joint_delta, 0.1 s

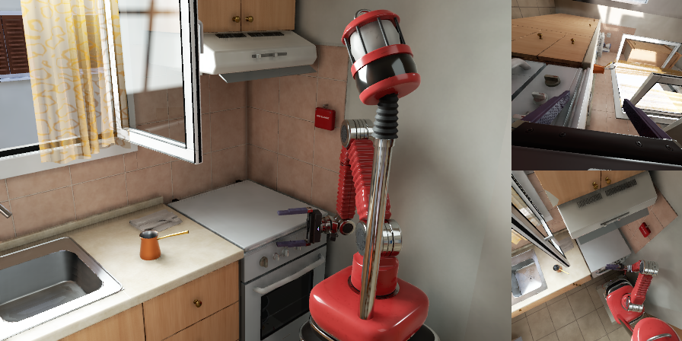R joints 34 38 139 86 91 -87, 434 48 31, 50 86 1, 0 -1 100, 128. Camera -719 1227 860, 70 -63 -33, -67 -74 1

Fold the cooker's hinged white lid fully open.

R492501494510499505500
